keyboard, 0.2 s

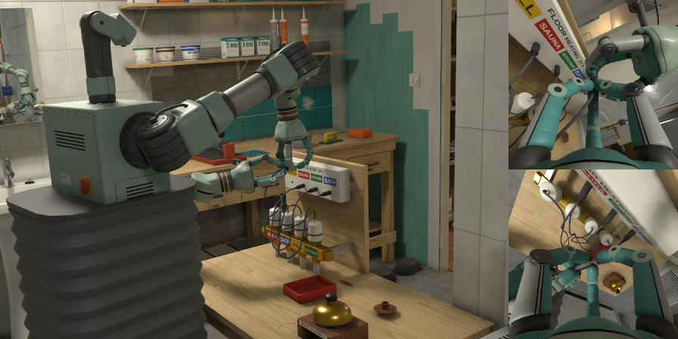R 100 357 1672, 10 100 2, 67 -5 -74, 12, tips 0 -15 132, 12 6 132, -12 6 132. L 61 354 1666, 98 -12 18, -14 -98 11, 1, tips 0 10 144, 7 -4 143, -7 -4 143. Base. Camera 662, -1 20 98, 100 6 0

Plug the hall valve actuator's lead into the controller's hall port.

R> z2 thumb 0 -6 2 index 3 3 1 middle -4 4 2 L> x1 thumb 0 -1 -1 index -1 1 -1 middle 1 0 -1
